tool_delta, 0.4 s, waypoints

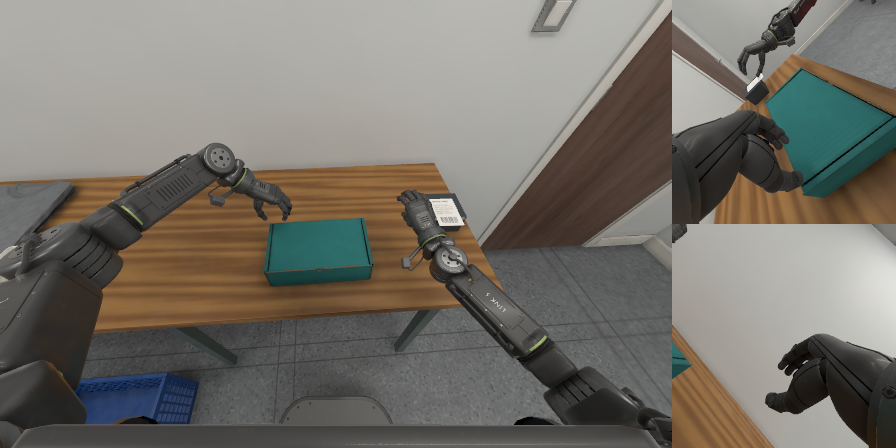R 183 480 462, -13 53 84, -27 -83 49, 34, tips 13 16 105, 17 62 105, 4 62 105, -10 64 102, -23 65 92. L -168 496 438, 1 100 0, -100 0 -7, 40, tips 12 -13 104, 18 -65 105, 3 -66 105, -11 -67 102, -23 -68 92. Base. Head 0 50. Camera 639, 0 77 64, 100 0 0

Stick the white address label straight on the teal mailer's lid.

R395450501496501519500t500500500i500500500m500500500r500500500l500501500 L500500500500500500501t500500500i500500500m500500500r500500500l500500500 B500500500
